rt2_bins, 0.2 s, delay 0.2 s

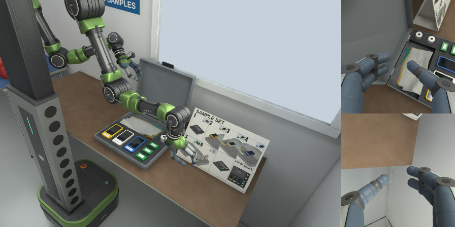R 58 -802 238, 13 -56 -82, 19 -80 57, 30, tips 0 -24 146, 12 23 147, -12 23 147. L 365 -260 344, 34 -58 -75, -92 -35 -14, 29, tips 0 23 146, 12 -22 147, -12 -23 147. Base. Camera -578 -1057 982, 70 40 -59, 55 -83 9

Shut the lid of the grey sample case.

0 125 112 131 128 128 123 195 128 128 128 128 128 128 128 128 128 141 117 148 118 131 130 196 128 128 128 128 128 128 128 128 128 128 128 128
